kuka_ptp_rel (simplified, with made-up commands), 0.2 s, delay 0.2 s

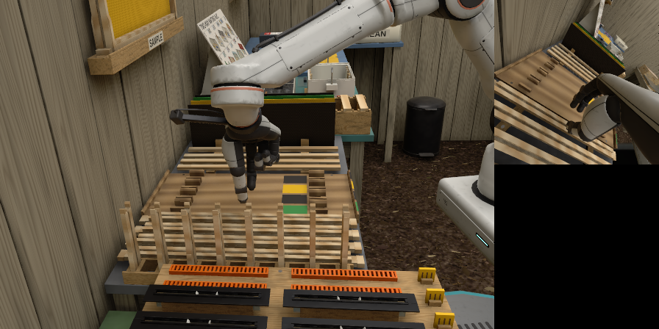R joints -11 34 79 -65 101 90, 666 -14 84, -1 0 -100, -20 -98 0, 34, tips 21 39 177, 34 94 178, 9 94 178, -14 57 94, -30 55 84. Torso joints 402. Base. Camera 703 847 537, -5 -91 -42, -100 8 -5

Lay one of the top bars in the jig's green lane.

PTP_REL {A1 -0.09, A2 0.18, A3 0.09, A4 0.11, A5 -0.25, A6 0.33}
GRIP(34.2)
